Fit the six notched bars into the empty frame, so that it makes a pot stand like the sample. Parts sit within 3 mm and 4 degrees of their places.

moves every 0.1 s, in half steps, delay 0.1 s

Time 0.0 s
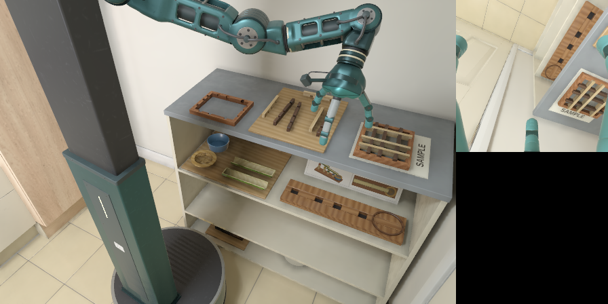C540 R567624421500600500554500584148t500416653i573542653m427542653e512575450

hold
B499500497
B496500490
B491500479
B487500467
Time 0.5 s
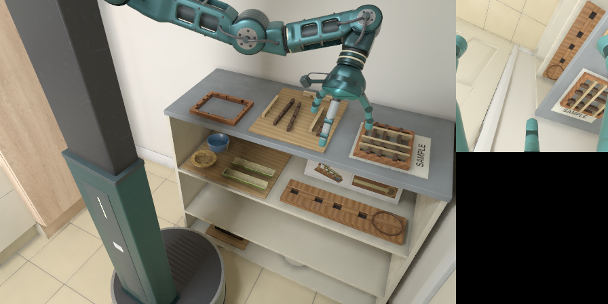C540 R565624416500600500557500582148t500416653i573542653m427542653e511575447

R497498492 B483501457
B479501448
B476501441
B473502434
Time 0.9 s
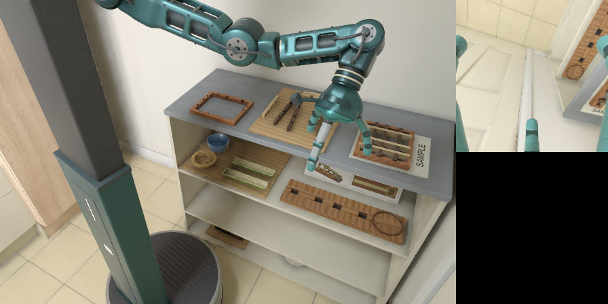C540 R553624388500600500568500573148t500416653i573542653m427542653e505575427

R498500500 B471502427
B468502423
R496498498 B467502420
B467503418
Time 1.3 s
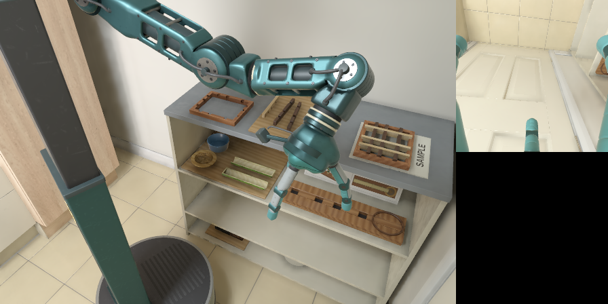C540 R528624351500600500583500556148t500416653i573542653m427542653e489575399

B467503417
B467503420
B468502424
B470502427
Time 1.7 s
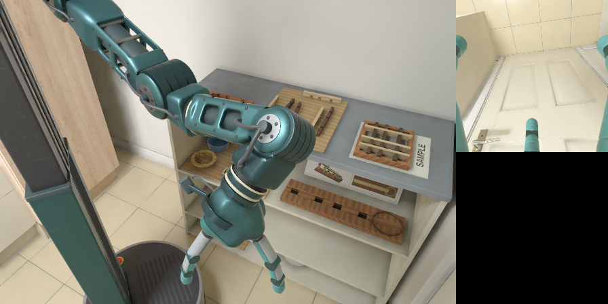C540 R491624318500600500594500535148t500416653i573542653m427542653e465575374

B472502432
B475502437
R502500502 B478501447
B481501456
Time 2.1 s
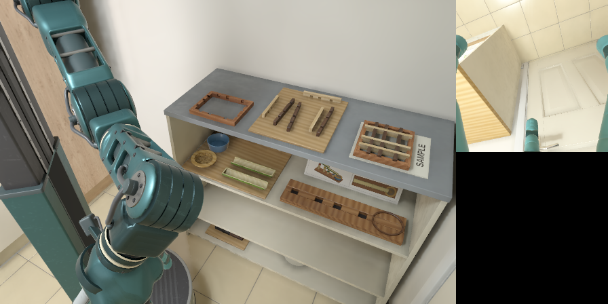C540 R458624299500600500599500517148t500416653i573542653m427542653e444575359

R506500505 B485501464
B490501473
B494501485
R506500503 B500501496
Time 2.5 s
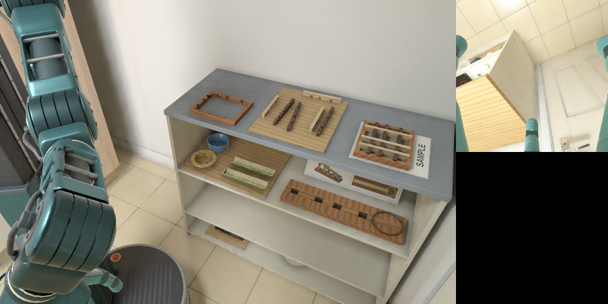C540 R443624293501600500600499509148t500416653i573542653m427542653e433575354

B509501507
B520501517
B532501526
R512502503 B543502534
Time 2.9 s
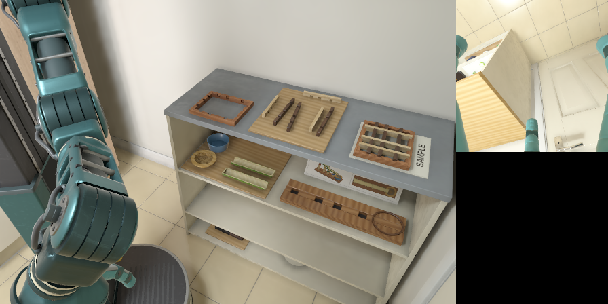C540 R456624297501600500599499514148t500416653i573542653m427542653e444575358

B552502542
R512500505 B558503549
B564503554
B567504557
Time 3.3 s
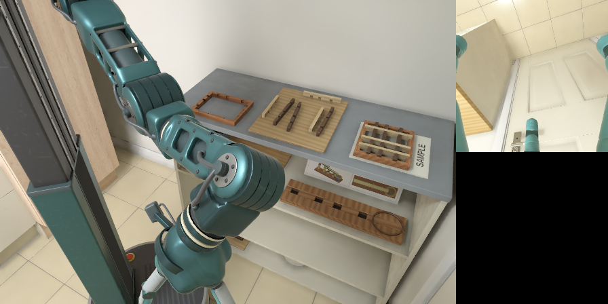C540 R499624314500600500596500528148t500416653i573542653m427542653e477575372

B568504558
B566504558
B563503554
B557503548
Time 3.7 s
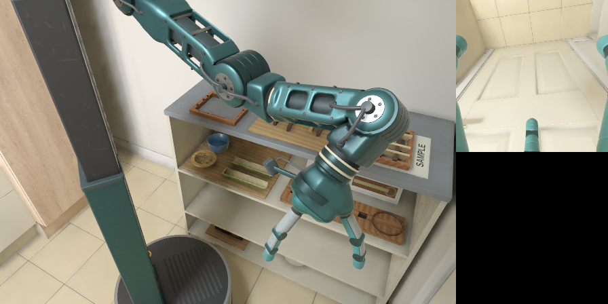C540 R545625342500600500590500544148t500416653i573542653m427542653e512575394

B549502542
R492498497 B540502535
B529501525
B518501514
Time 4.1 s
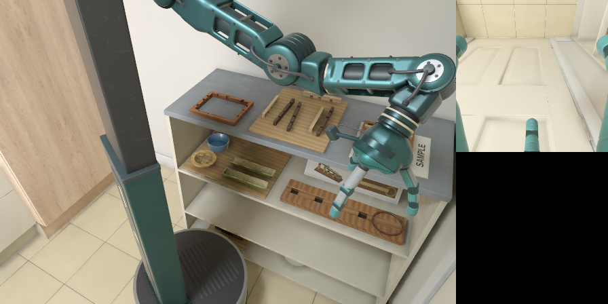C540 R570624363500600500584500554148t500416653i573542653m427542653e532575412

R493498493
hold
hold
hold
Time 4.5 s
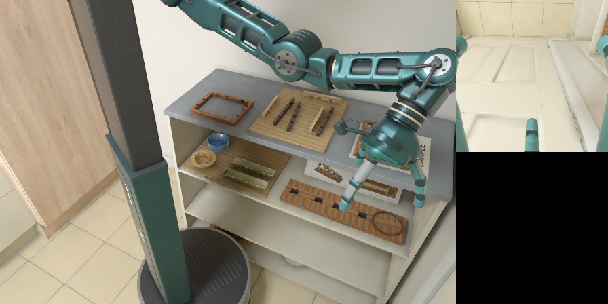C540 R571624363500600500584500554148t500416653i573542653m427542653e534575412

hold
hold
hold
hold
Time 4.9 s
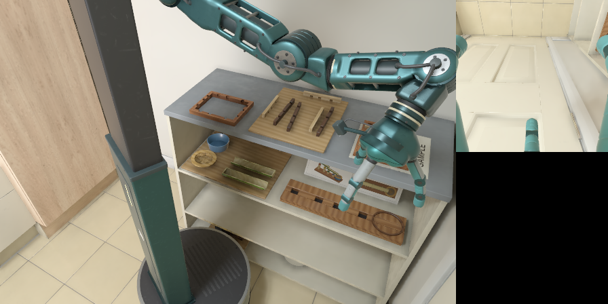C540 R572624364500600500584500554148t500416653i573542653m427542653e534575413

hold
R496500498
R500500502t500501500i499500500m501500500
R514512516500494500500t500507500i494497500m506497500
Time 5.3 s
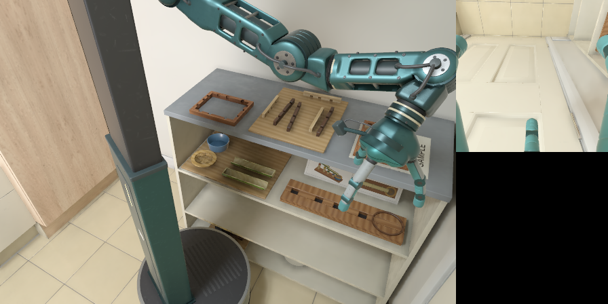C540 R571624364500600500584500554148t500416653i573542653m427542653e534575413

R535526534500486500500t500512500i490494500m510494500
R550542558500478500500t500511500i490494500m510494500
R558552580500474500500t500508500i491495500m509495500
R554556596500472500500t500505500i491495500m509495500
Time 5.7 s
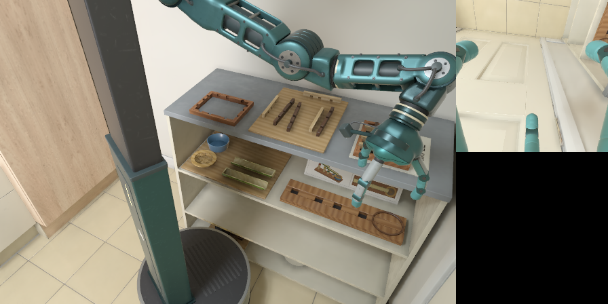C540 R580632375500600501576500565124t500429653i561535653m439535653e538578420

R547552608498474500500t500505500i491495500m509495500
R539548611498474500500t500506500i491495500m509495500
R534546614500476500500t500507500i491495500m509495500
R530544616502476500500t500508500i490494500m510494500
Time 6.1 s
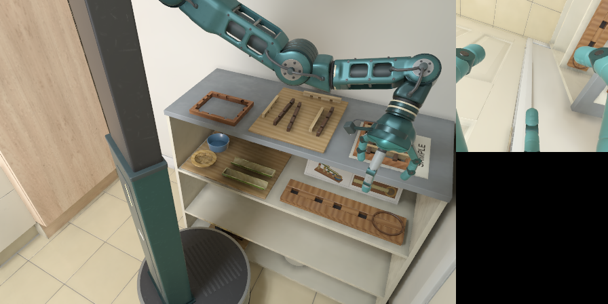C540 R589643398500600499562501579102t500437653i550529653m450529653e539590435

R526540617502478498500t500508500i490494500m510494500
R522540619500478498500t500508500i490494500m510494500
R518538619500478500500t500508500i490494500m510494500
R514536620500478500500t500508500i489494500m511494500
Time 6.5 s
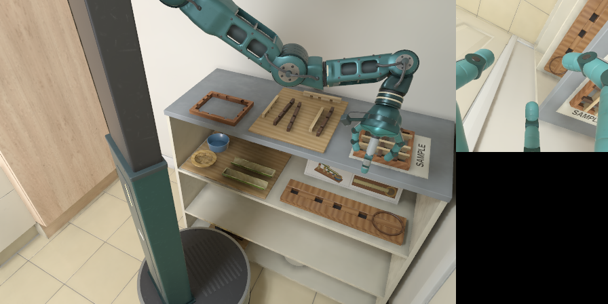C540 R594651423500600499548500588077t500447653i538522653m462522653e538597450

R509532622502480500500t500510500i489494500m511494500
R501532623502480500500t500512500i495497500m505497500
R495530622500480500500t500512500i496498500m504498500
R491530622500480500500t500509499i498499499m502499499
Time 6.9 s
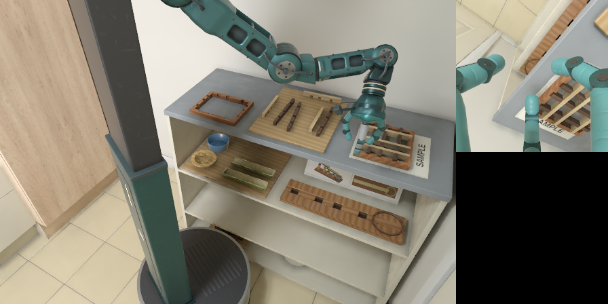C540 R595658448500600499534500594054t500461653i529517653m471517653e535602464

R487528621502480500500t500504499i492496498m508495498
R481528623502480498500t500503500i499500500m501499500
R475526622501480494500t500503499i497498499m503498499
R471526622503480488500t500500501i503502501m497502501
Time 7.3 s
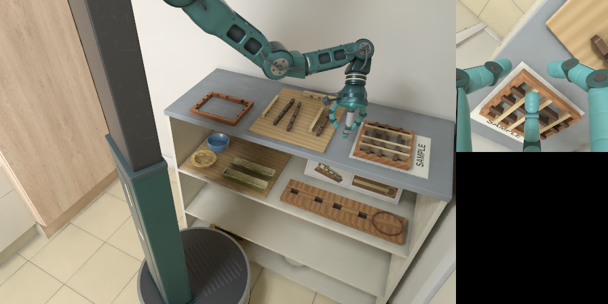C540 R592664474502600500520500598044t500467652i525514652m475514652e530606476

R465524619504480484500t500502500
R460520616506480479500
R456518616511478473500
R444514611513478475500
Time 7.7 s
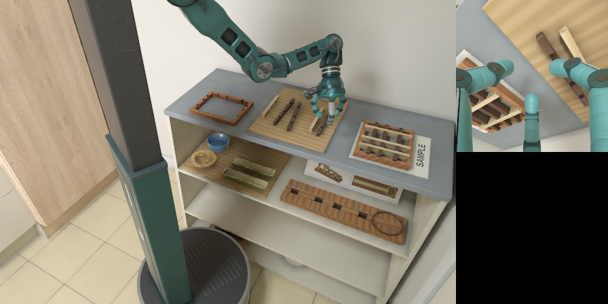C540 R584668499517598505505494600046t500468652i527516653m473516653e516615485

R431510601510478481500
R417508580502476496500
R409510559495474512500
R434514535490482523500
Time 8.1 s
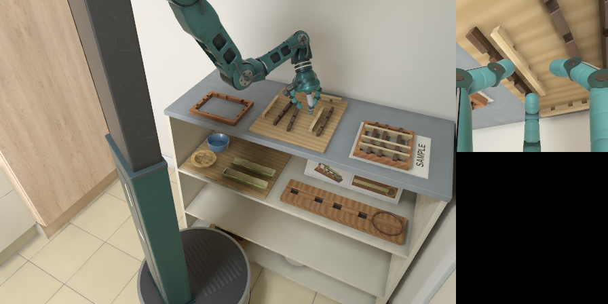C540 R567670517520598510487492599046t500468652i527516653m473516653e503622488

R470518513485490529500
R492516499485498527500
hold
R498502498
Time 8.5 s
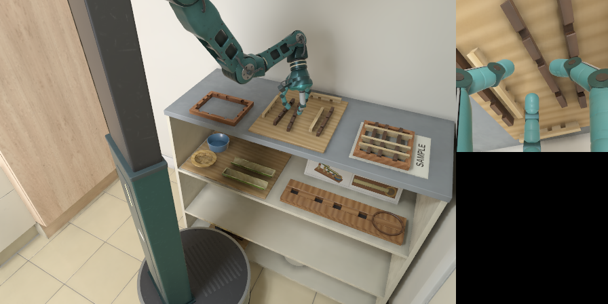C540 R563673518504600502484499599046t500468652i527516653m473516653e507618493

hold
hold
hold
Rt500499500i497498500m498501500
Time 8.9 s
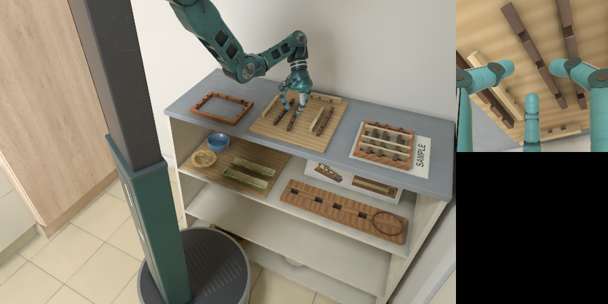C540 R562673518504600502485498599046t500468652i527516653m473516653e507618493

Ri496497501
Ri495497501
Ri495497500
Ri494496499
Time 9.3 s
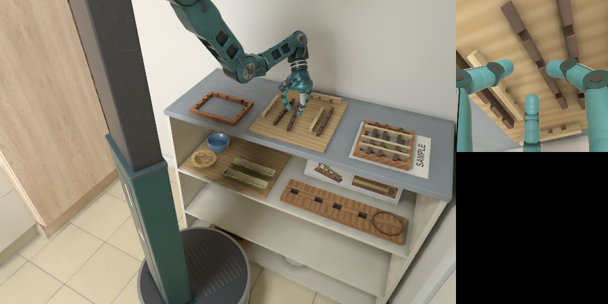C540 R563673518504600502485498599045t500467652i522513654m471517653e507618493

Ri495497499
hold
hold
hold
R492514499498502504500
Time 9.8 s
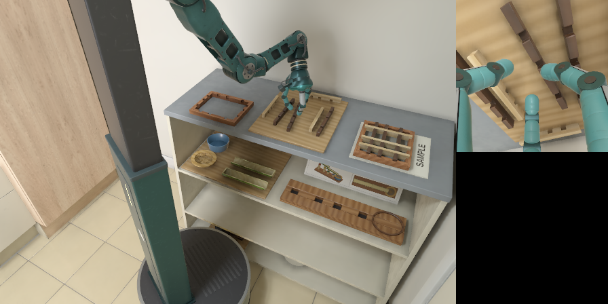C540 R563673518504600502485498599041t500467652i518510653m471517653e507618493

R486528499497504508500
R488524499497502506500
R494514499498502504500
R496520500
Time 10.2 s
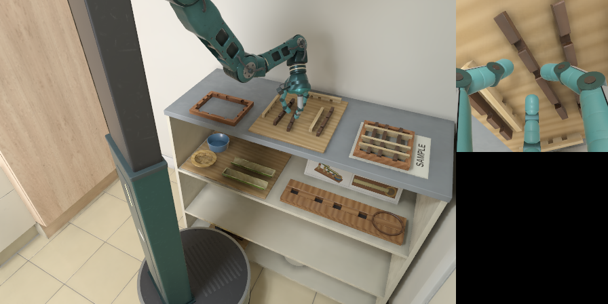C540 R560678518500600500486500599041t500467652i518510653m471517653e507617493

R498530500
R500532500
R500522500
R500512500
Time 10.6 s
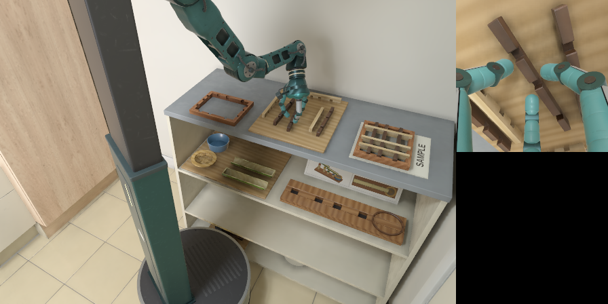C540 R560683518499600500487500599041t500467652i518510653m471517653e508617494

hold
hold
hold
Rt500503500i496498500m504498499
hold
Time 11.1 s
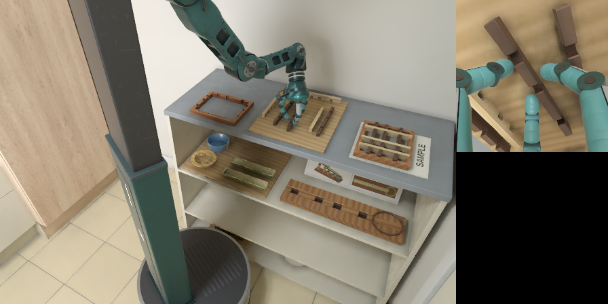C540 R560684518499600500487500599041t500467652i517510653m471517653e508617494

Rt500503500i496498500m503498500
Ri496498500
Ri496497500
Ri495497499
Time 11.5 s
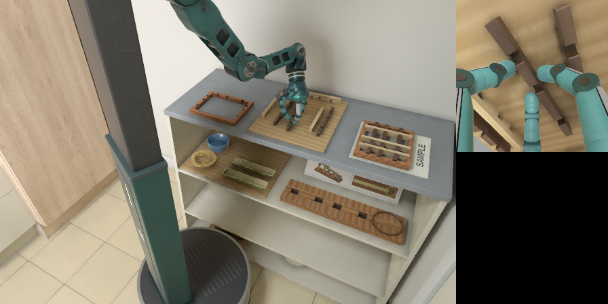C540 R560684518499600500487500599032t500471652i513507653m474515653e508617494

Ri494497499
Ri494497498
Ri494496498
Ri493496497
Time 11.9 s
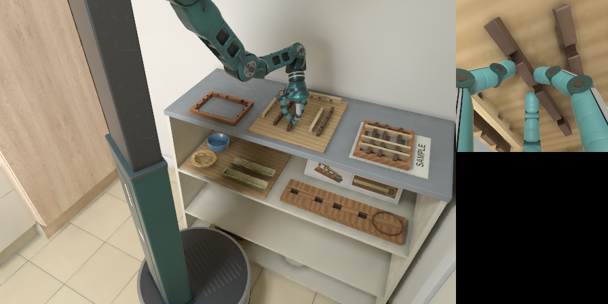C540 R560684518499600500487500599030t500470652i509505653m474515653e508617494

Ri492495496m501499499
Rt500501500i491495495
R500498500t500502500m502499499
R500488500502500498500i491495495
R500476500503500494500
R500466500507500487500
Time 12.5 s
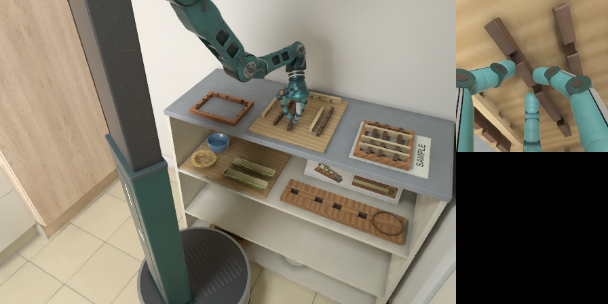C540 R560682518501600501487499599029t500471653i509505653m474515652e507618493

R498462500512500479500
R500456504522502466500
R505452513529506457500
R519458546532516465500
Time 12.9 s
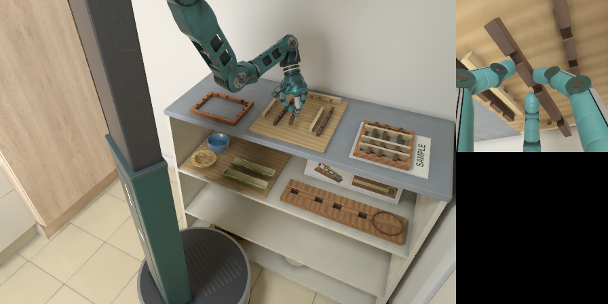C540 R561673520524596515487488598029t500471653i509505653m474515652e496625485

R533470584530526481500
R536484612526534501500
R525496623523538512500
R495498622518542524500
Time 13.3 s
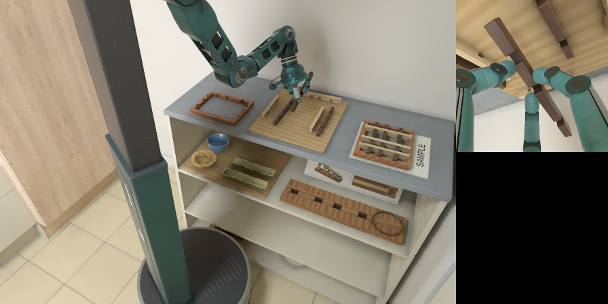C540 R568669541533591526509470595029t500471653i509505653m474515652e504618496

R462498617515548532500
R435498606509550533500
R418502596504550535500
R403506582507550531500
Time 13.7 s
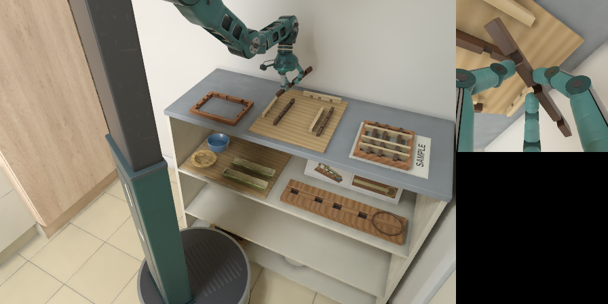C540 R556669564521595523548470582029t500471653i509505653m474515652e511600514

R396508572511550525500
R387512557512548521500
R381512542510548521500
R374512527506550521500
